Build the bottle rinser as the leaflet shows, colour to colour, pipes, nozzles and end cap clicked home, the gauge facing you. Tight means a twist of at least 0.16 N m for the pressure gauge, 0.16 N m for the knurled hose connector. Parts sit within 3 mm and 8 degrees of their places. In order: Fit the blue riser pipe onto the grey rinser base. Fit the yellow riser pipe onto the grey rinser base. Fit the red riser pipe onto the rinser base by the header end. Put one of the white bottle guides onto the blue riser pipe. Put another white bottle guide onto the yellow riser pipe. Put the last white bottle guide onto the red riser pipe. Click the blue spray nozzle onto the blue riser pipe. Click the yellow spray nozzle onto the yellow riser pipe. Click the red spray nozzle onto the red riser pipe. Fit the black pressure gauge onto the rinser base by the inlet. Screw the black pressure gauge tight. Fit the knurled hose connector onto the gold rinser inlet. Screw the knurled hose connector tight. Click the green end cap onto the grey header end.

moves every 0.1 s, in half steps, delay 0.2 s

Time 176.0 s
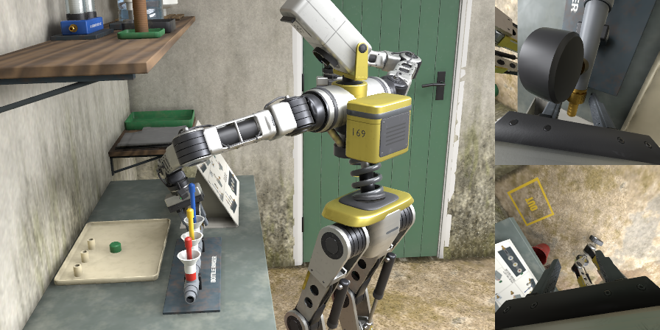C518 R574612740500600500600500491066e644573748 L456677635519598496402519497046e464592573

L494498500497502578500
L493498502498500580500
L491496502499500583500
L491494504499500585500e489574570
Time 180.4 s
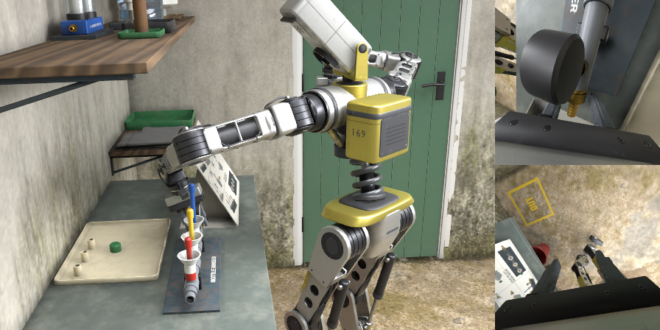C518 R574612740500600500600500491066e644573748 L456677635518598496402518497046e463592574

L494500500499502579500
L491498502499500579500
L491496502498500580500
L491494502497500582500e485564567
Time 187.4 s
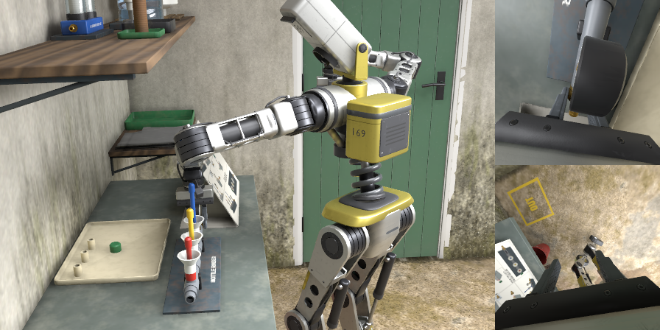C518 R575612740500600500600500491066e645573748 L457677635519598496402519497032e463592574

L499496498502502426500
L499494498503500432500
L497494497503500438500e487548584
L496496499504500457500
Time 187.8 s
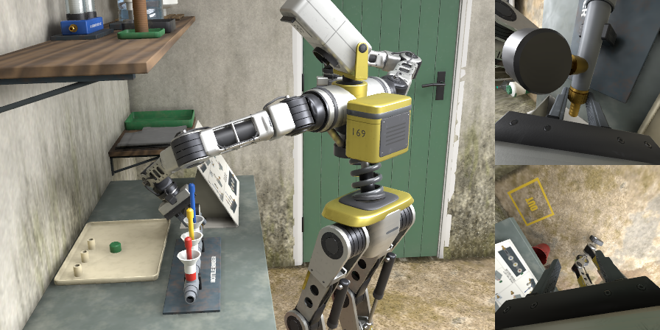C518 R574612740500600500600500491066e645573748 L458676635569572498428569498032e459600588

L494496498
L494498498
hold
L496498499500502500514
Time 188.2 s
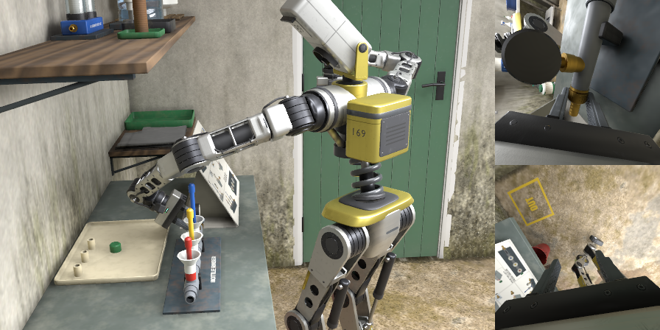C518 R575612740500600500600500491066e645573748 L458676635581558499442581499032e459605596

hold
hold
hold
hold
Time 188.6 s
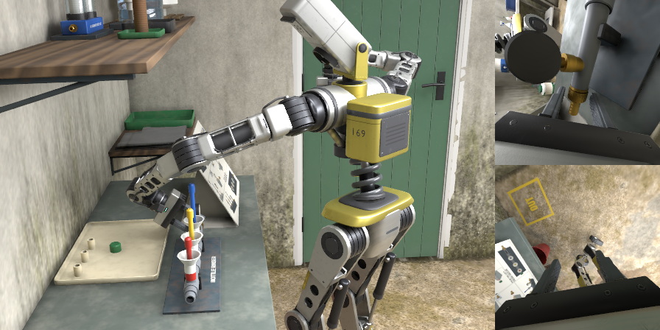C518 R574612740500600500600500491066e644573748 L457675635581558498442581499046e459605596

L498502499499500518500
L498504499498498545500
L496502499497498562500
L496502499497500570500
L496504499497500576500
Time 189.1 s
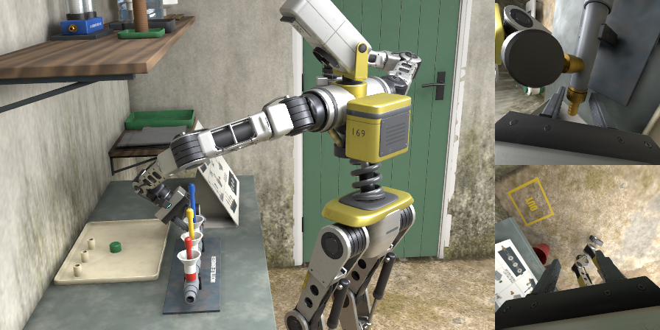C518 R574612740500600500600500491066e644573748 L457676635562578498422562497046e460597586

L496502499498500580500
L496500501498502580500
L496500501499502579500
L494500500499500579500
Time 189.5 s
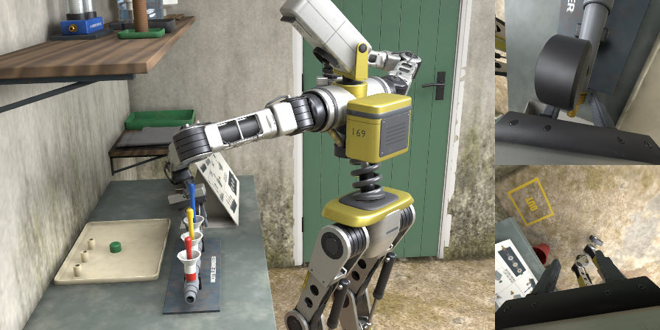C518 R575612740500600500600500491066e644573748 L456677634508600495400507497046e464591573

L492498500499500579500
L493498502498500580500
L493496504499500583500
L493494504499500585500e486576579
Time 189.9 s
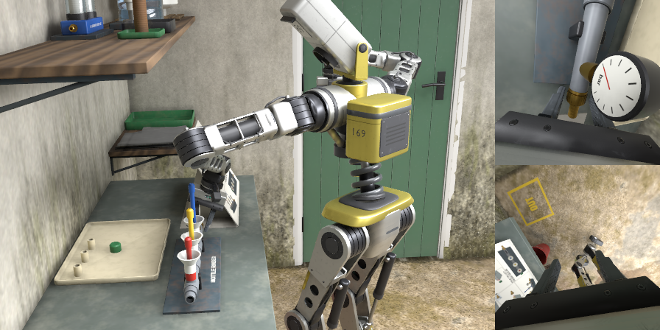C518 R574612740500600500600500491066e644573748 L455677634451587494413451498046e463596576

L495494503500500566500
L497494503501502534500
hold
hold
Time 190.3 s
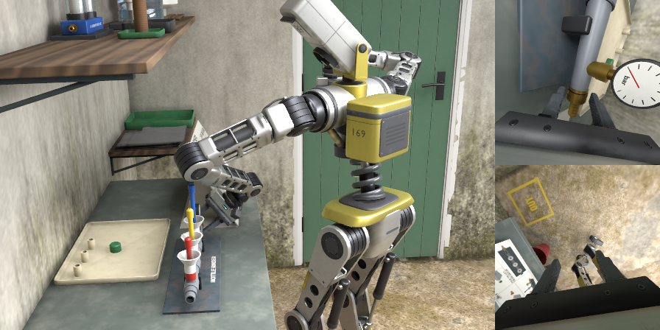C518 R574612740500600500600500491066e644573748 L454675635418556494444417498046e461608589

hold
L500500500500500500460
L500500500500500500460
L500502500500500500460
L496498499499498502490
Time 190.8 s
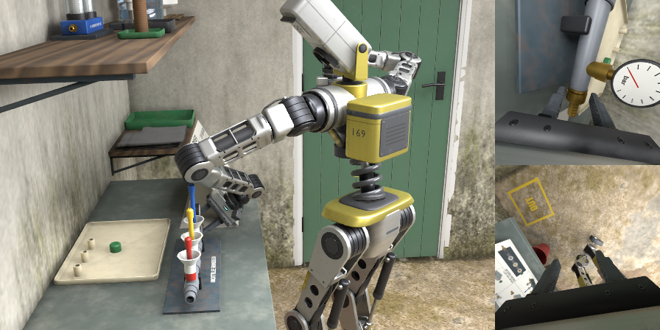C518 R574612740500600500600500491066e645573748 L454676635418557495443418499033e461608589

L496500499499498483490
L496502499500500448490
L499504498501500423500
L501502498502500420500
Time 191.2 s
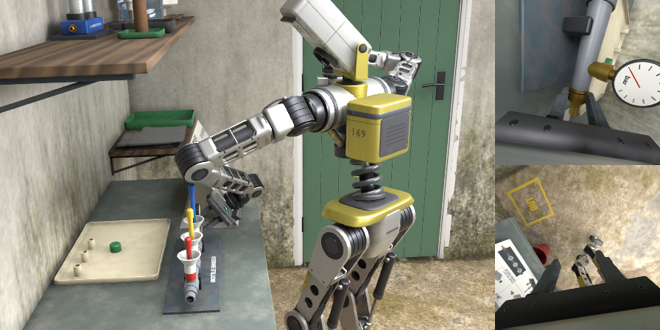C518 R575612740500600500600500491066e645573748 L454676635424565494435424498032e461602584

L501502496501500421500
L501500496501502423500
L501500496502500426500
L501498498503500424500
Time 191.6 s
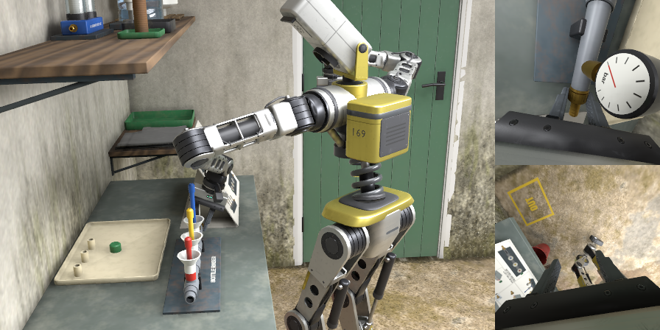C518 R575612740500600500600500491066e645573748 L456677635476597495403476497032e464591573

L501498498503500422500
L499496498503500422500
L499496498503500424500
L499496498501502430500e478538577
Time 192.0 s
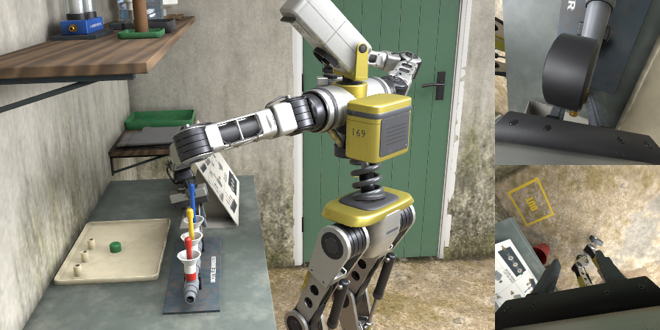C518 R574612740500600500600500491066e645573748 L457677635535594497406535497032e462594579

L497494497502502436500
L496494499502500449500
L494496498503500474500
L494498498502500494500
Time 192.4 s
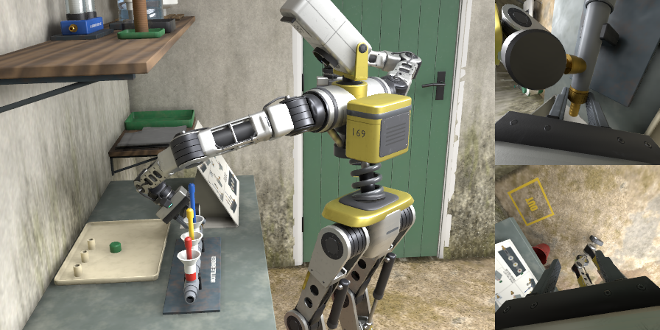C518 R574612740500600500600500491066e645573748 L458676635578563498437578498032e459604595

hold
hold
L496500499502500501514
hold
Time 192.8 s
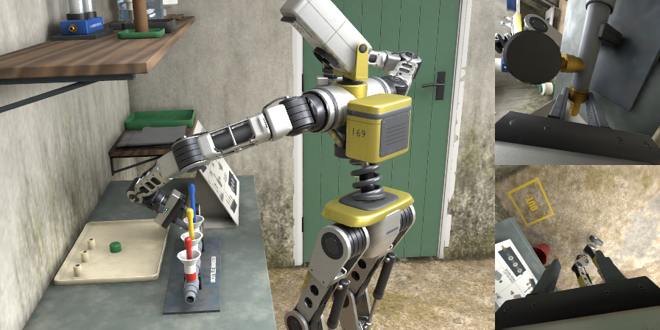C518 R575612740500600500600500491066e644573748 L458675635582558499442582499032e459605596

hold
hold
L500500500499500510500
L498502499497500534500
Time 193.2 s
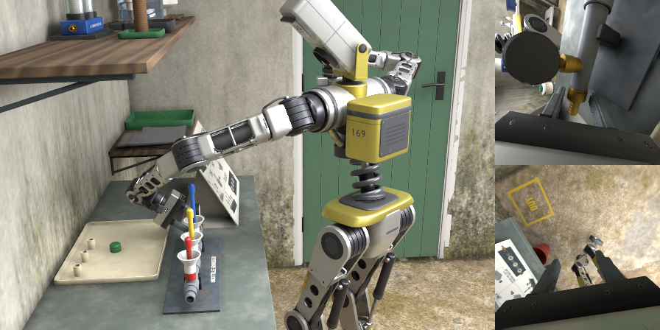C518 R574612740500600500600500491066e644573748 L457676635582558499442582499046e459605596

L496502499497500555500
L496502499497500568500
L496502499498500574500
L496502501499500579500
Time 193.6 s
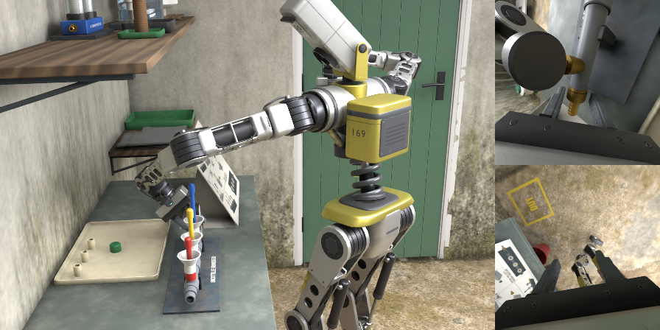C518 R574612740500600500600500491066e644573748 L456676634555583497417555497046e460596583

L496502501498500580500
L494500500498500580500
L494500500499502579500
L494500500499502579500
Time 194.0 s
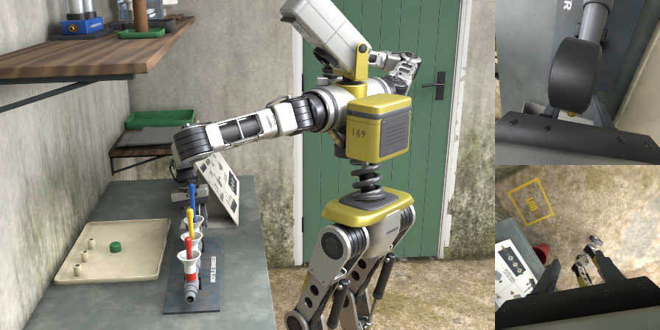C518 R574612740500600500600500491066e644573748 L455677634499600495400499497046e464590572

L493498502498500580500
L491496502497500582500e480548555
L491494504499500583500e483566576
L495492505501500577500e490574578
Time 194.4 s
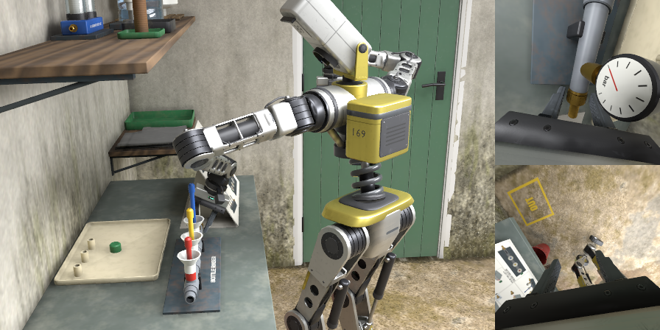C518 R574612740500600500600500491066e644573748 L454676634443582494418443499046e462597579

L499494504501500548500
hold
hold
hold
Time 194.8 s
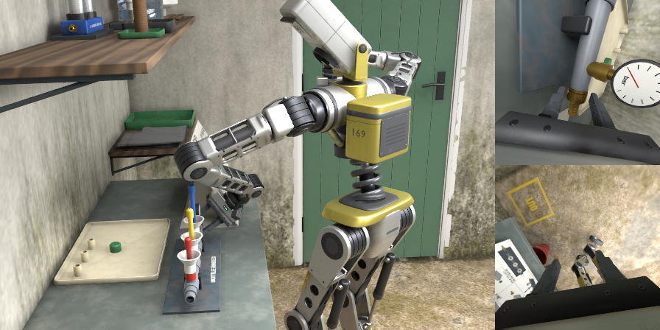C518 R574612740500600500600500491066e644573748 L454675635417556494444417498046e461607590

hold
L500500500500500500460
L500500500500500500460
L500500500500500500463
hold
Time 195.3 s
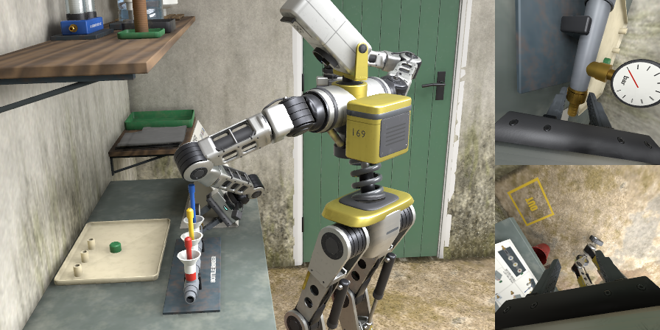C518 R574612740500600500600500491066e644573748 L454676635418557494443418499032e461607590

L496498499500500494500
L496500499500500463500
L499502498501500432500
L499502496500500421500
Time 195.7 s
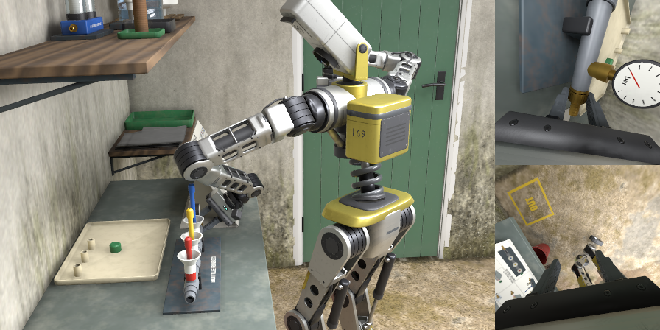C518 R575612740500600500600500491066e644573748 L454676635426566494434425498032e461603586

L501502496501500421500
L501500496501500423500
L501500496503502424500
L501498496503502424500
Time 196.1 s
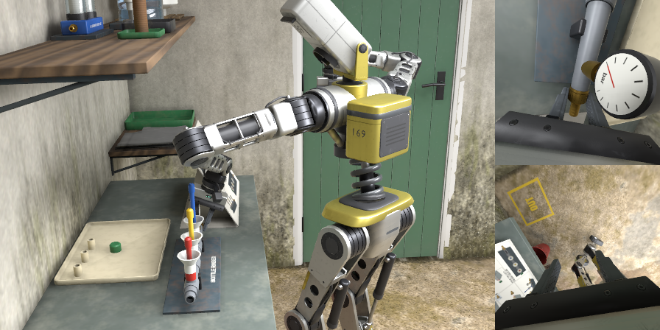C518 R575612740500600500600500491066e645573748 L456677635477597495403477497032e464591573

L499498496501500423500
L499496496501500421500
L499496498501502421500
L499494498502502428500e477534573
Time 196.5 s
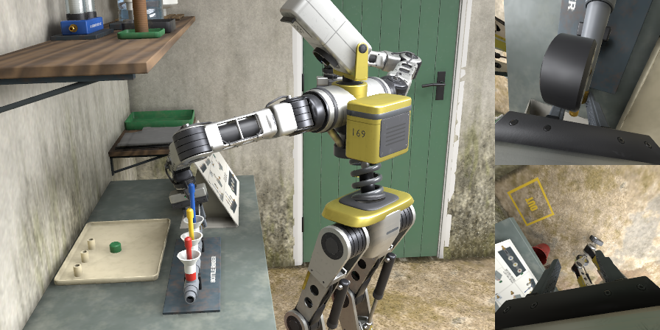C518 R575612740500600500600500491066e645573748 L457677635537593497407537497032e462592577

L497494497504500435500
L497494497502500440500
L496496499502502463500
L496498499501502488500
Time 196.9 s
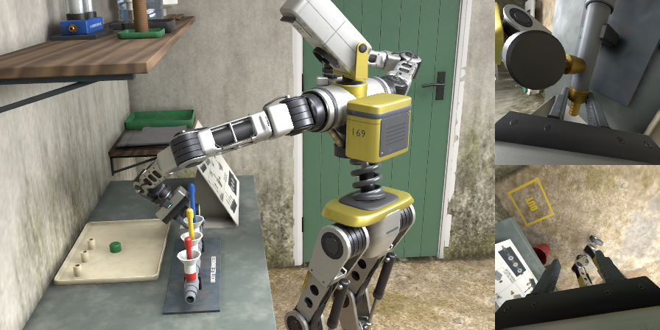C518 R574612740500600500600500491066e645573748 L457676635578562499438578498032e458602594

hold
hold
L496498499502500501514
hold
hold
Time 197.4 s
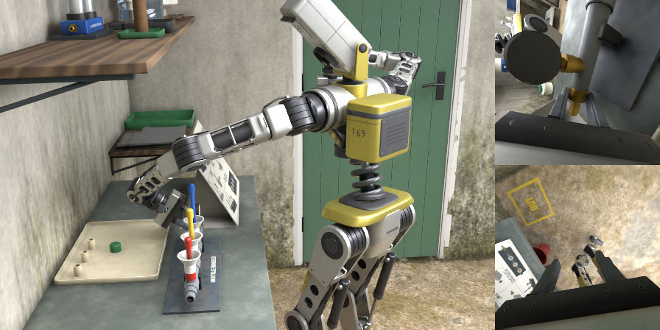C518 R574612740500600500600500491066e645573748 L457675635582558499442582498032e458604597

hold
L500502500499502502500
L498504499497502524500
L498504499497500549500
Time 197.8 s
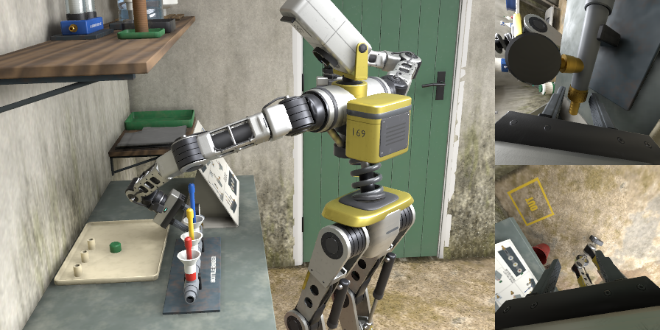C518 R574612740500600500600500491066e644573748 L457675635581558499442581499046e458604597

L496500499498498564500
L496502499498500572500
L496502499499500579500
L496502501498500580500
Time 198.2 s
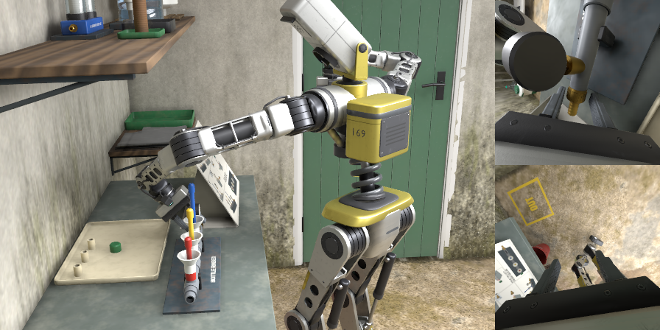C518 R574612740500600500600500491066e644573748 L456676634554584497416554497046e461594581

L496500501499500579500
L494500500499502579500
L494500500499502579500
L494498500499500579500
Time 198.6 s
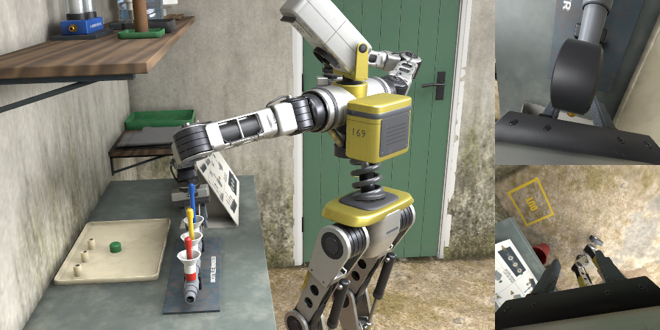C518 R574612740500600500600500491066e644573748 L455676634498600496400497497046e464590572

L493496502498500580500e480536550
L491496504499500583500
L490492506501500585500
L497494503500500560500
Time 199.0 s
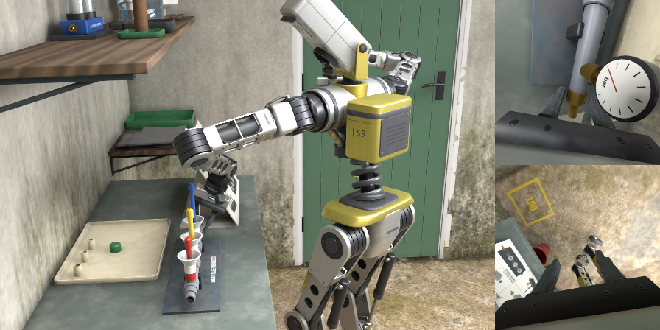C518 R574612740500600500600500491066e644573748 L454676634442581494419442499046e461598582

L501496502501500527500
hold
hold
L498500499498500499460
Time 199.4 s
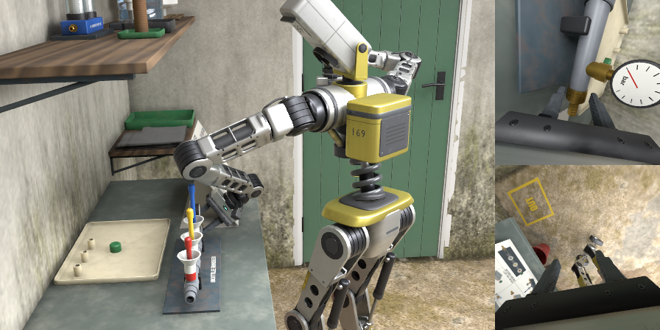C518 R574612740500600500600500491066e644573748 L454675635417556494444417498046e461607590

L498500499500500500460
L498498499500500500465
hold
hold
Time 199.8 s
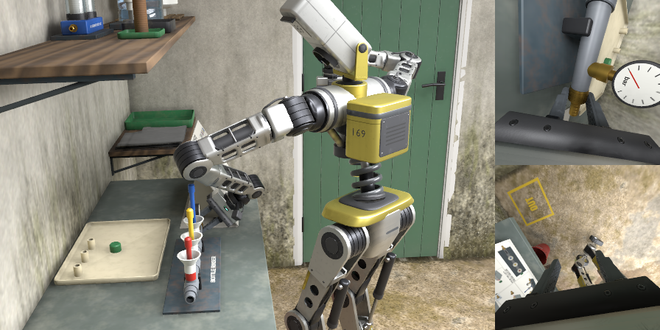C518 R574612740500600500600500491066e645573748 L454676635418556494444418499032e461607590

L494500498500500477500
L497502497500500442500
L499502498501500423500
L499502498501500421500
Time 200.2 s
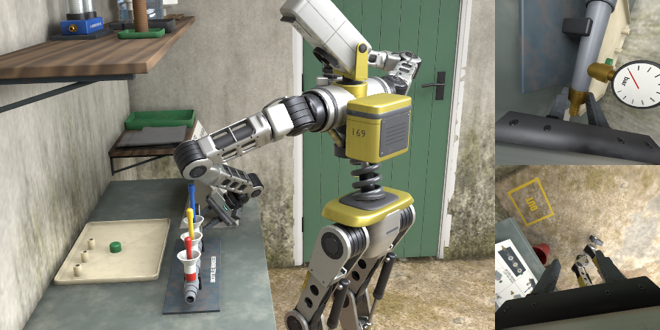C518 R575612740500600500600500491066e645573748 L454676635426567495433426498032e461600583

L499502498501500423500
L499500498500500425500
L501500496503502424500
L501498498503502422500
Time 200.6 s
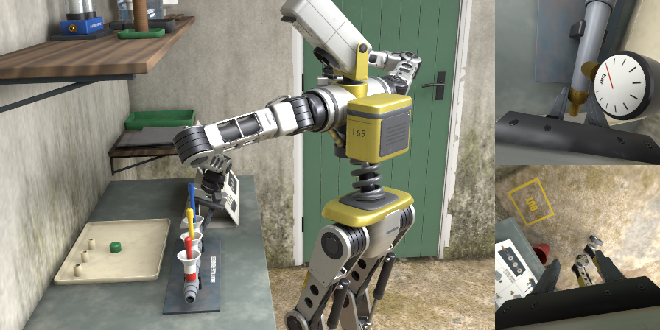C518 R575612740500600500600500491066e645573748 L455677635477597495403477497033e464590573

L501496498502502420500
L501496498502504420500
L500494500504502418500
L500496500504502426500e477540583
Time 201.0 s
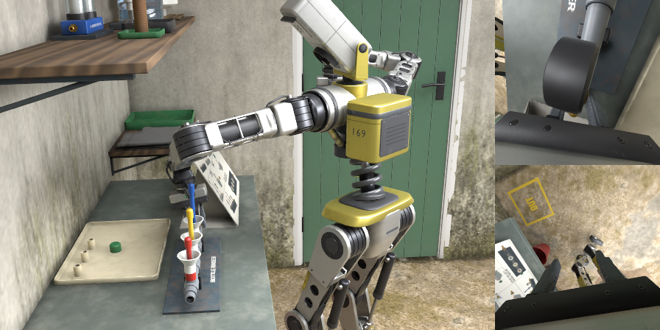C518 R575612740500600500600500491066e645573748 L456676634536593497407535497033e461593579

L500496500504502435500
L498496501504502455500
L498498501504502480500
hold
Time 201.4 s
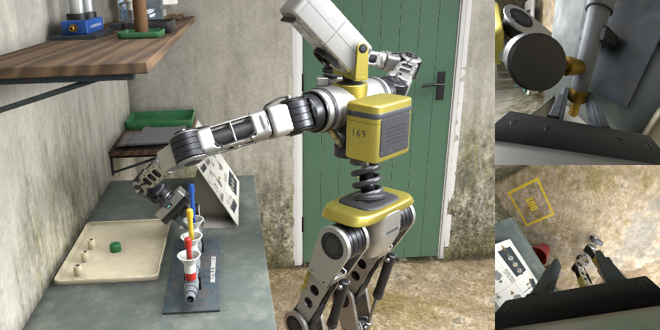C518 R575612740500600500600500491066e644573748 L457675634578563499437578498033e458602595

hold
L498500501502502501517
hold
hold
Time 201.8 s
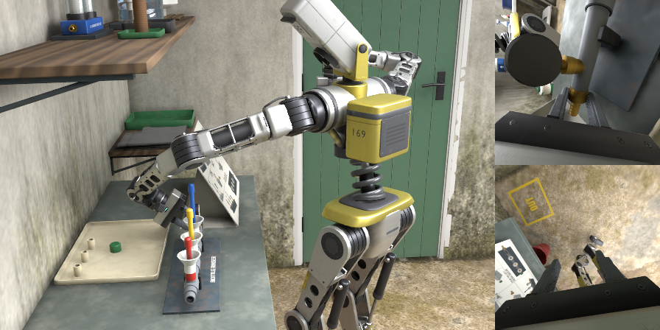C518 R574612740500600500600500491066e644573748 L457675634580560498440580498033e458602596

hold
hold
L487490515
L468480532499502504500
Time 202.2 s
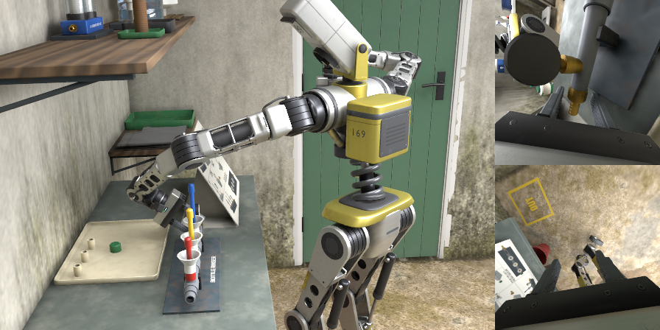C518 R574612740500600500600500491066e644573748 L457675635580560498440580499050e458602596

L441478525496514520500
L417480499495528538500
L409484476493534546500
L414490467490538549500
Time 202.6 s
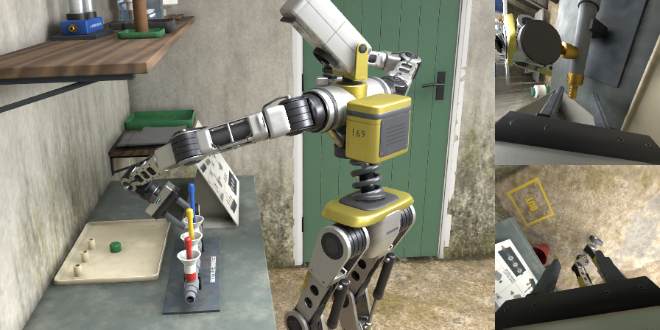C518 R574612740500600500600500491066e644573748 L445671638570571489429571505050e456600603

L419494463490540549500e495460488
L421494463488540549500
L423494464486540548500
L425494464485540546500
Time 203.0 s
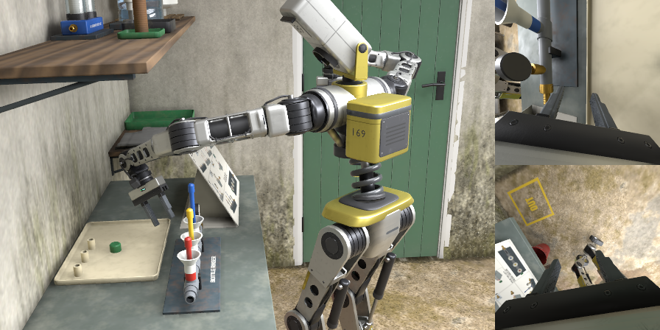C518 R574612740500600500600500491066e644573748 L427669631534588468413542524050e455592602

L424492466483540545500
L422490466481540545500
L419492463481540545500
L413494461479538544500
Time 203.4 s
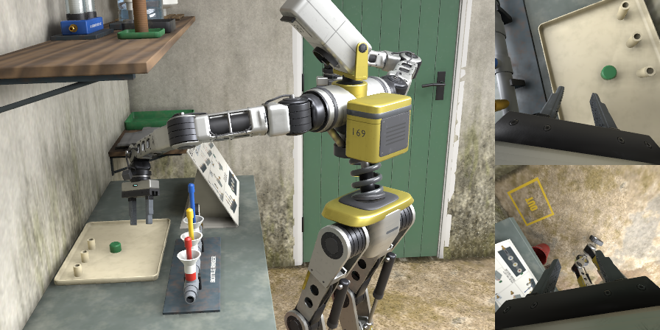C518 R574612740500600500600500491066e645573748 L410667623492588453413517547050e455589598

L424506466480532540500e501500496
L443520473483526531500
L466518486489516518500
L487510494496506507500
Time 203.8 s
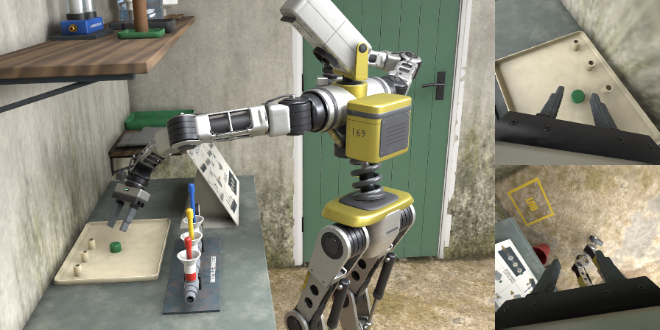C518 R574612740500600500600500491066e645573748 L394669616456573448425502566050e456590597

hold
hold
hold
L506516502
L510534503500498500500
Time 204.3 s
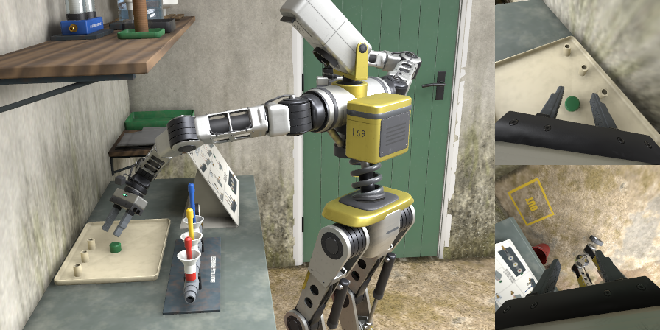C518 R574612740500600500600500491066e645573748 L392670615452571448427500568050e456590597

L508544502
L504542501
L502536501
L500530500
